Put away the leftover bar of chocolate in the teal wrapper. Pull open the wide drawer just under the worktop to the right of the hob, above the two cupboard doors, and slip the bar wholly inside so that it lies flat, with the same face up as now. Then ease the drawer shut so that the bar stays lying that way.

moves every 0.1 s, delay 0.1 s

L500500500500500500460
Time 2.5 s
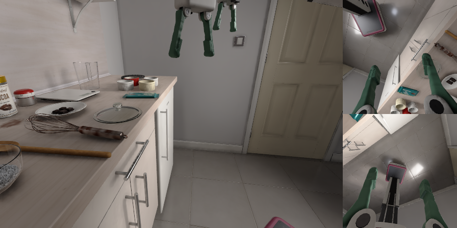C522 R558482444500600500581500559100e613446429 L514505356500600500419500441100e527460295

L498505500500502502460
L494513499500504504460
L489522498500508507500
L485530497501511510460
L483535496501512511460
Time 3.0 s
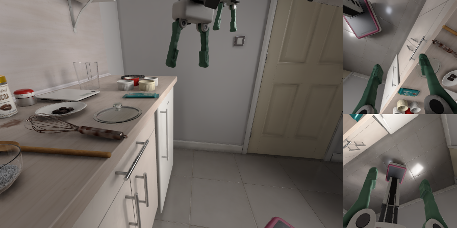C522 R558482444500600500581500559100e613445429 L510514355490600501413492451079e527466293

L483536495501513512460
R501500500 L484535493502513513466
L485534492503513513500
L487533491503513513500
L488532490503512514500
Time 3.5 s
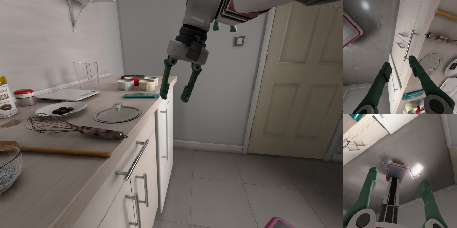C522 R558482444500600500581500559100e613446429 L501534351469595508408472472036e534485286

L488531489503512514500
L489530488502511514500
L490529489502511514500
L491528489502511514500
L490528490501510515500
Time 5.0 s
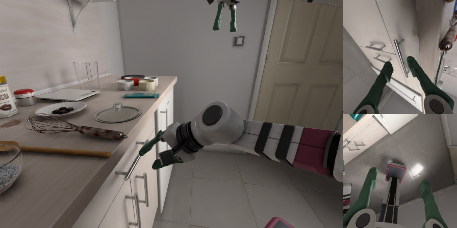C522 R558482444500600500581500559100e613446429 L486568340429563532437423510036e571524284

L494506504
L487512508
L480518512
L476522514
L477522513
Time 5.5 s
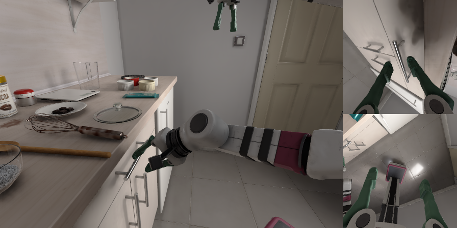C522 R558482444500600500581500559100e613446429 L478576345429563532437423510036e566529294

R500500500 L480519511500500500486
L483514509
L488511506
L494506503
hold
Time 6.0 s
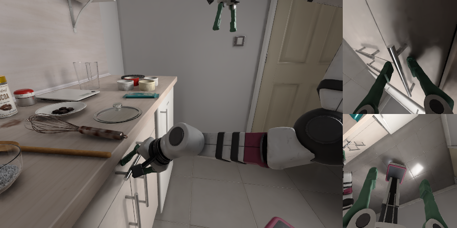C522 R558482444500600500581500559100e613446429 L469584349429563532437423510029e560531305

hold
L501500499500500500478
hold
hold
hold
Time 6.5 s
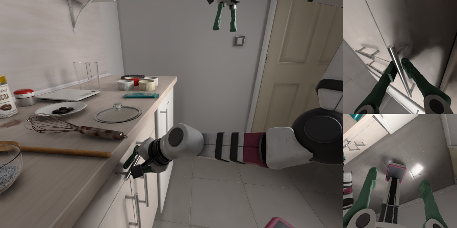C522 R558482444500600500581500559100e613446429 L469584349429563532437423510003e560531305

hold
hold
hold
hold
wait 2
L507499499
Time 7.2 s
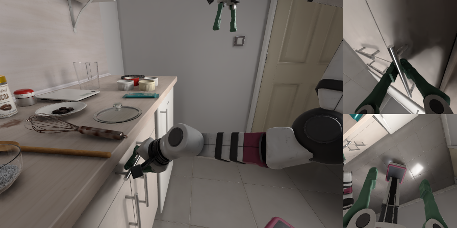C522 R558482444500600500581500559100e613446429 L469584349429563532437423510002e560531305

L515499497
L526499495
L539499492
L550500490
L551500490500500500500
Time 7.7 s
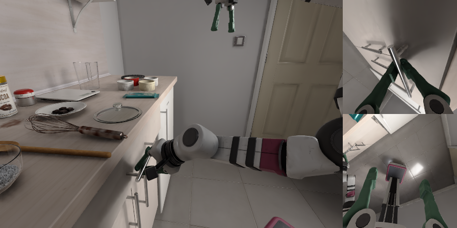C522 R557482444500600500581500559100e613446429 L483584346429563532437423510002e572533297

L548500491
L545500492
L545500492
R502499500 L547500491
L549500491
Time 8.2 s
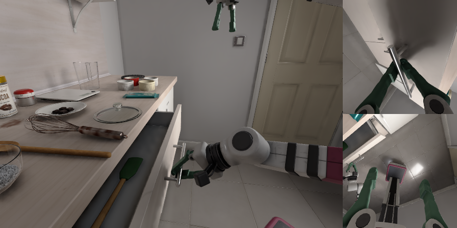C522 R557482444500600500581500559100e613445429 L509584342429563532437423510003e596533292

L547500491
L539500493
L531500495
L523500496
L516500498500500500524
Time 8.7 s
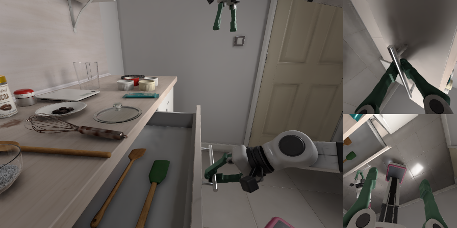C522 R558482444500600500581500559100e613446429 L529584339429563532437423510002e618529294

L508499499
hold
hold
L501500500
hold
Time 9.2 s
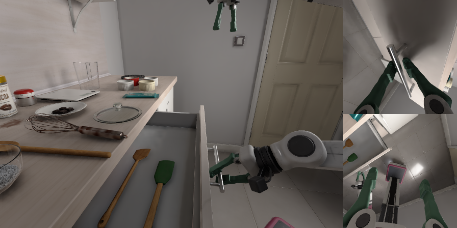C522 R558482444500600500581500559100e613446429 L531583339429563532437423510025e620529294

hold
hold
hold
hold
L505494496503504499514
L510486492506508499520
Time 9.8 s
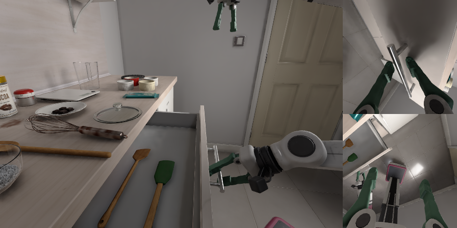C522 R558482444500600500581500559100e613446429 L532583339430563534436424510030e620527293

L512474495504511502500
L512465500500512505523
L508462509495512509500
L501463517492511511500
L495466522491511512500
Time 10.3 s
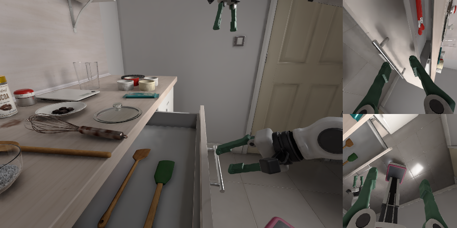C522 R558481444500600500581500559100e613446429 L536564341432557547449418525053e628522290

L490469525491511512500
L486473527491511512500
L483476530491511512500
L481479532490511511500
L480483534490511511500
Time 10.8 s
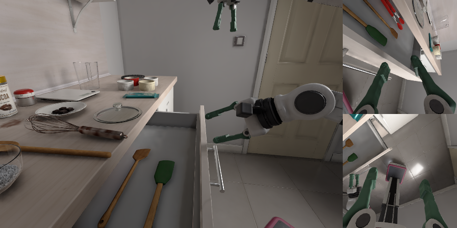C522 R558481444500600500581500559100e613446429 L528550356431551551475417550053e618531298

L478487536490510511500
L477490537489510510500
L476492538488510510500
L475493539488510510500
L474494539488510509500
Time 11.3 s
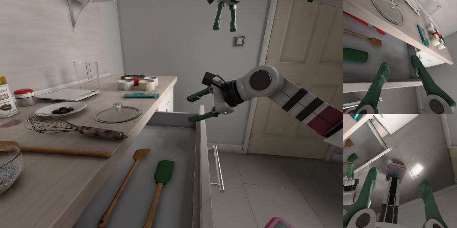C522 R558482444500600500581500559100e613446429 L513544377432550553502429570053e595541313

L474494539487509509500
L474494540487509508500
L473494540487509508500
L473494539487510508500
L474494539486510508500
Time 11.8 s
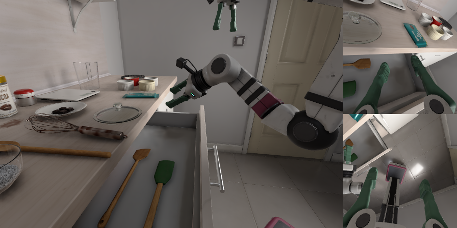C522 R558482444500600500581500559100e613446429 L497541398434554552526451583053e572539331

L474494539486509507500
L474494539486509507500
L474493538486509507500
L475492537486509507500
L476492536486510506500
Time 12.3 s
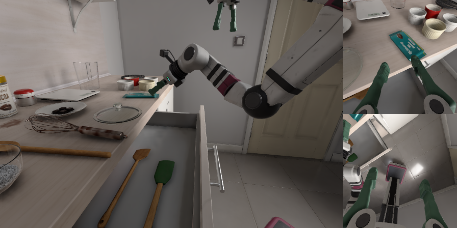C522 R558482444500600500581500559100e613446429 L481537419435560547545480587053e555528352

L478492534487510506500
L482493528489508505500
L487495520492505504500
L493497511496503502500
hold
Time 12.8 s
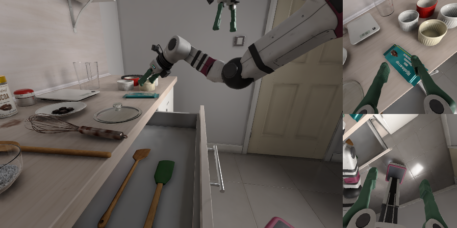C522 R558482444500600500581500559100e613446429 L471534432437564543557500582053e548515366

hold
hold
hold
hold
hold
hold
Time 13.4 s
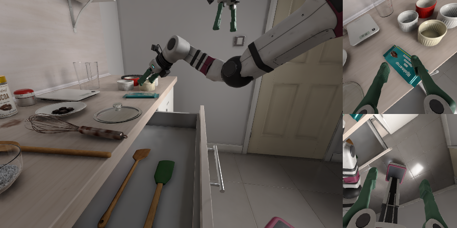C522 R558482444500600500581500559100e613446429 L471534432437564544557500582053e548515366

hold
L496507504500498500496
L490514508500496500500
L486519511500494500500
L485521512500494500500
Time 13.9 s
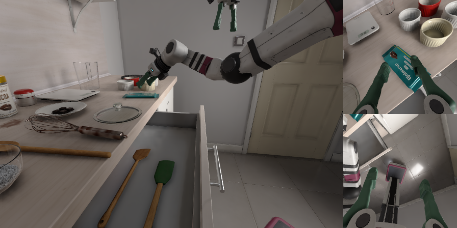C522 R558481444500600500581500559100e613446429 L467539435435564540552500585049e547510371

L489520510500495500500
L495518505
L499512501
L500505500
hold
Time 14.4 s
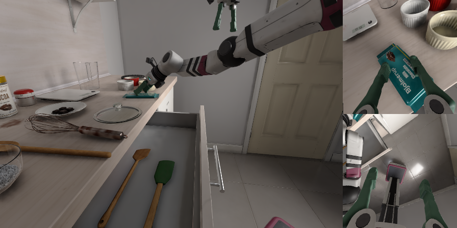C522 R558481444500600500581500559100e613446429 L464547437433564537548500588049e547501378

hold
hold
L500503493499501500500
L502503485499503500500
L503503476500505499500
L504503471500506499500
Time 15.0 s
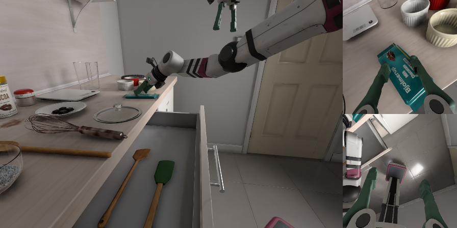C522 R558482444500600500581500559100e613446429 L465547434434564539551500586049e547511370

L504503470499507500500
L504503471499507500500
L504503471499507499500
L504503473499507499500
L503503478499505500500
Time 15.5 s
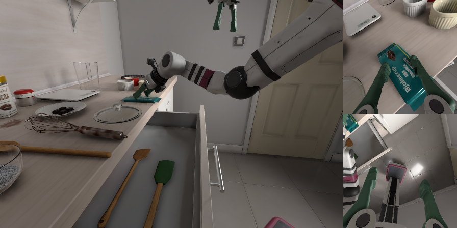C522 R558481444500600500581500559100e613446429 L468547418440564547562500579049e547523351

L502503483499504500500
L502503491
hold
L500503499
hold
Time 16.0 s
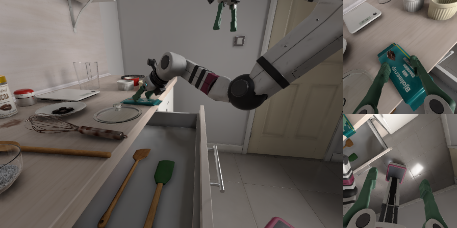C522 R558481444500600500581500559100e613446429 L469547413442564550565500576049e546524346

L500501499
L500493499
L500485499499499499540
L501484500498495495540
L502488500495491491540
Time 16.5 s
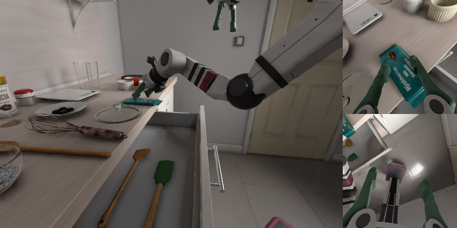C522 R558482444500600500581500559100e613446429 L469543412442566548564500577049e545523347

L503491500493488489540
L504492500493487488540
L504493499493487488540
L505493498493488489540
L507492497493488489533
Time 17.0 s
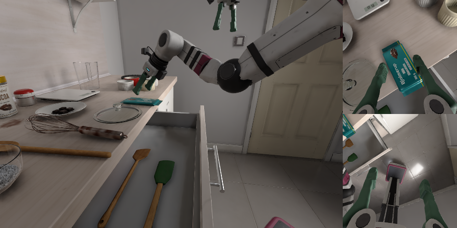C522 R558482444500600500581500559100e613446429 L471538412450582528544497590071e541513359

L508491497494487489500
L508491497494487489500
L507492497494489490500
L504495498496494494500
hold
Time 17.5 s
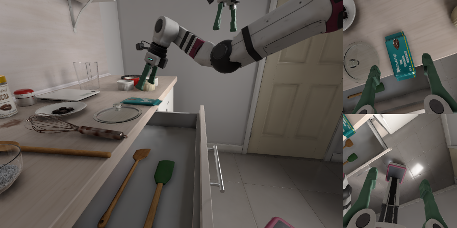C522 R558482444500600500581500559100e613446429 L475534411463592509523500597100e538503368

hold
L500499500
hold
hold
L500499500
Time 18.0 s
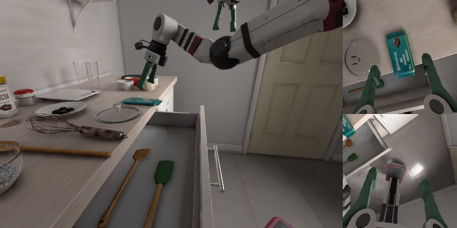C522 R558482444500600500581500559100e613446429 L475533411464593508523500597100e538503368

hold
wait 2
L497506501500499500492
L494514502
L490523503
L488528504
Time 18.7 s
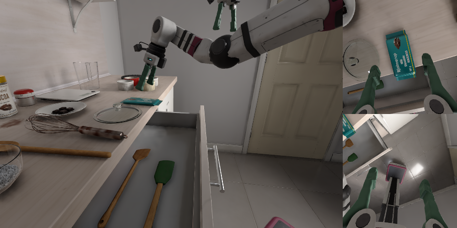C522 R558481444500600500581500559100e613446429 L473537411464593508522500598097e538501370

L489526504501500501500
L492522503
L494517501
L496512501
L498506501
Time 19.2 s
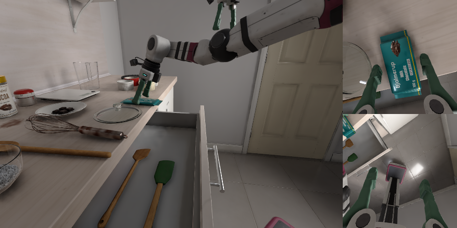C522 R558482444500600500581500559100e613446429 L468550412464593508522500598092e539496374

L500502500
hold
L500500500500499500479
hold
L501500500500500500500
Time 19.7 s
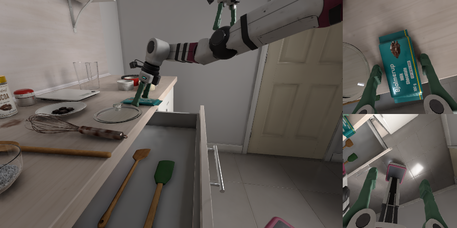C522 R558482444500600500581500559100e613446429 L468551413463593508521500598092e539496374

hold
hold
hold
hold
hold
